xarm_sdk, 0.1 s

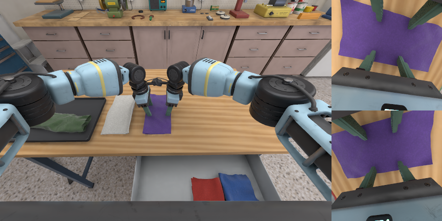R 601 -12 883, 0 19 -98, 100 -1 0, 61. L 602 80 879, 0 -20 -98, -100 1 0, 61. Base. Head 0 49. Camera 169 0 1357, 66 0 -75, 0 -100 0
right.set_servo_cartesian([600.7, -11.5, 883.1, -179.9, -10.9, 89.7])
right.set_gripper_position(469)
left.set_servo_cartesian([602.1, 80.2, 879.2, -179.8, -11.8, -90.7])
left.set_gripper_position(470)
base.move(0.0, 0.0, 0.0)
head.move(-0.1, 48.7)

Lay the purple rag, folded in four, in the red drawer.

right.set_servo_cartesian([600.7, -10.5, 880.1, -179.9, -10.9, 89.7])
left.set_servo_cartesian([602.1, 79.7, 877.2, -179.8, -11.8, -90.7])
base.move(0.1, -0.2, 0.0)
